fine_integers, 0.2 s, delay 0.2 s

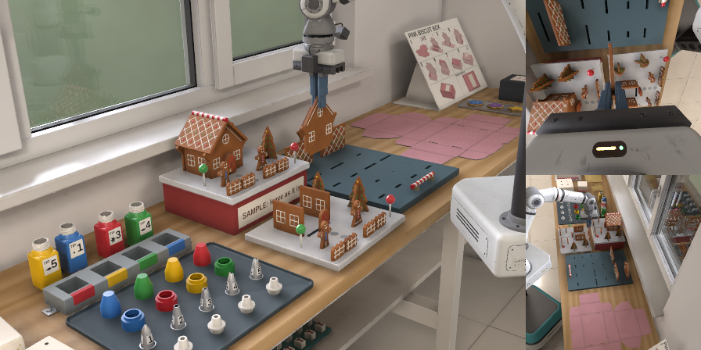R 267 493 256, 1 0 -100, -69 -73 0, 6. Base. Camera -1150 702 639, 93 -5 -36, -7 -100 -4
26740,49267,25588,29189,-11571,96,607,0,0,0

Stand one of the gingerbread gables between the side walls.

18788,55899,25473,29314,-11475,-9,368,-17,2,-1
